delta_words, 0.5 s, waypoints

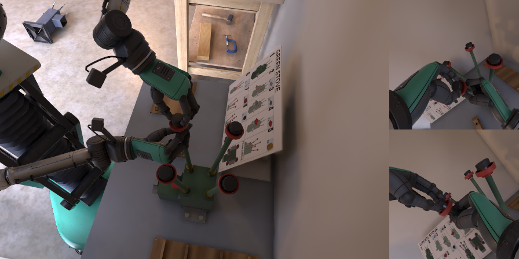R -12 540 308, 76 2 65, 64 -17 -75, 0, tips 16 46 122, 25 53 126, 5 42 118, -10 43 56, -22 42 51. L -32 482 307, 11 98 -15, -94 16 32, 20, tips 16 -30 124, 24 -65 125, 5 -64 124, -10 -40 61, -21 -40 55. Base. Camera 883, 2 87 49, 100 -2 0

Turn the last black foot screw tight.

R left 6 near 7 tipaway 0 open 1t504533479i491475488m500494495r500501499l500500500 L right 1 up 2 tipaway 4 cw 38 tipright 7 close 15t502467485i497517494m500515493r500499496l500499497 B500500500
